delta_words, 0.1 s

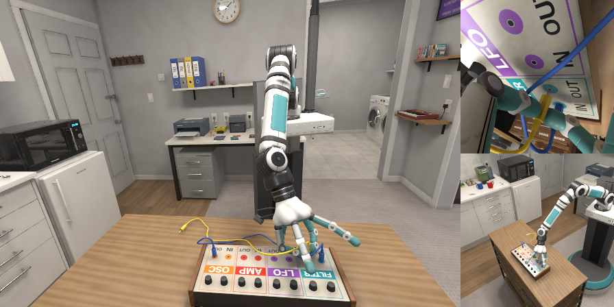R 165 433 428, 27 83 -49, 96 -19 20, 77, tips 0 -8 130, 112 -36 129, 6 13 133, -69 94 130, -111 -36 130. Base. Camera 505, -2 33 95, 100 7 0

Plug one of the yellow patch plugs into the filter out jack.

R down 1 away 3 tipleft 1 close 15t500511491i500500500m495482486r500500499l499499500
